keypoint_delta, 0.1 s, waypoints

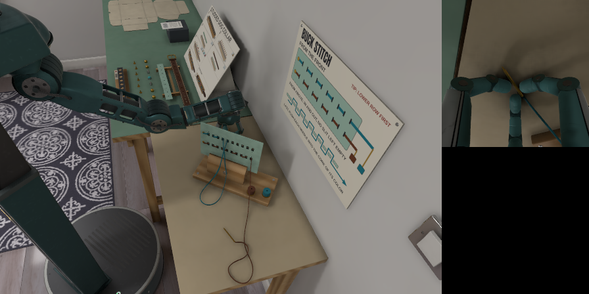R 61 890 879, 0 100 0, 20 0 -98, 16, tips 0 -16 136, 14 8 136, -15 8 137. Base. Camera 889, 3 74 67, 100 -4 0

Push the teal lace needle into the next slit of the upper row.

R498503495499499504501499495t500499501i501501500m500500500 B500500500
